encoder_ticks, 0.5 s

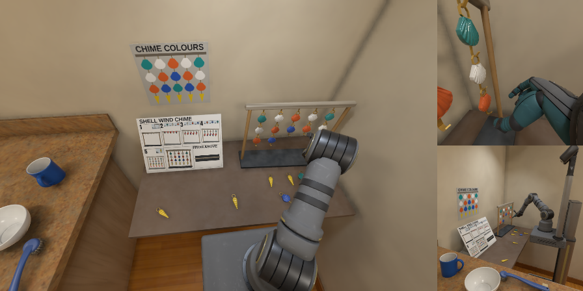R joints 36 50 -3 95 33 -29 41, 521 -411 179, 74 -20 -64, -19 -98 9, 33, tips 13 8 104, 12 71 105, 6 37 63. Torso joints 590. Base. Head -7 49. Camera 17 149 820, 66 -8 -75, -12 -99 0
2460,2614,2009,3126,2426,1715,2513,33,13,8,104,12,71,105,6,37,63,590,0,0,2048,1971,2601

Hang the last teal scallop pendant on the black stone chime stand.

2335,2622,1955,3119,3113,1687,1867,33,13,9,104,12,72,105,6,37,63,590,0,0,2048,1971,2601
